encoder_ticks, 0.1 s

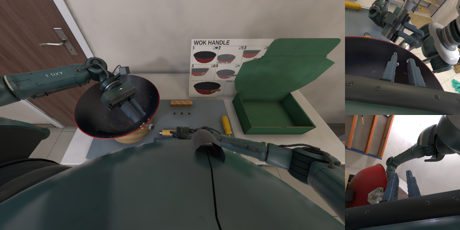R joints 44 23 -94 88 0 64 97, 246 92 984, -46 77 44, -40 -62 67, 18. L joints 59 69 -75 108 -45 76 -74, 321 184 996, -40 -75 -53, -91 30 27, 24. Torso joints 447. Base. Head 12 55. Camera 100 15 1364, 56 12 -82, 21 -98 0
2553,2309,982,3046,2052,2781,3153,18,2723,2831,1196,3279,1535,2912,1204,24,447,0,0,2048,2185,2675

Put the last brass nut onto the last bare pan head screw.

2630,2282,970,2986,1960,2875,3118,18,2755,2823,1162,3268,1545,2906,1540,24,447,0,0,2048,2185,2674
